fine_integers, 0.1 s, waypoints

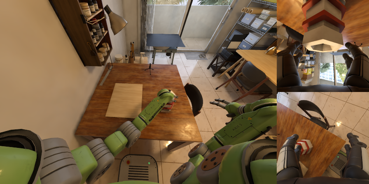R 399 -519 326, 44 -15 -88, -81 -48 -33, 126, tips 18 -74 147, 18 74 147, -18 74 147, -18 -74 147. L 609 -249 208, 58 -38 -71, 55 84 0, 121, tips 18 68 146, 18 -69 146, -18 -69 147, -18 69 146. Base. Camera 110 0 860, 63 2 -78, 4 -100 0
39919,-51946,32647,-25154,15412,-7158,12610,1842,-7385,14667,1842,7368,14672,-1842,7367,14672,-1842,-7366,14673,60860,-24906,20770,6784,22871,-2812,12122,1794,6816,14609,1842,-6906,14629,-1842,-6880,14657,-1842,6886,14643,0,0,0

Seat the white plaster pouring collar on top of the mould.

39952,-51892,32659,-25164,15410,-7173,12610,1842,-7381,14669,1842,7362,14674,-1842,7362,14675,-1842,-7362,14675,59595,-23165,23274,6795,22889,-2800,12224,1793,6817,14605,1842,-6916,14629,-1842,-6911,14661,-1842,6906,14647,-29,-26,-3
